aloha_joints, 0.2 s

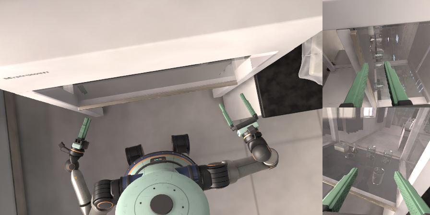R joints 2 61 67 144 -88 88 19, 336 -335 305, 93 24 -29, 27 -96 6, 80. L joints -37 21 33 128 -66 39 16, 379 308 53, 89 -46 1, -1 1 100, 33. Torso joints 151. Camera 247 -32 1431, 10 -2 -100, -16 -99 0
[-0.649, 0.373, 0.581, 2.231, -1.157, 0.677, 0.286, 0.41, 0.034, 1.071, 1.171, 2.510, -1.530, 1.531, 0.327, 1.00, 0.151]

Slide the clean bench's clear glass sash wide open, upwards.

[-0.654, 0.387, 0.590, 2.247, -1.162, 0.667, 0.312, 0.41, 0.044, 1.099, 1.170, 2.496, -1.521, 1.530, 0.339, 1.00, 0.126]
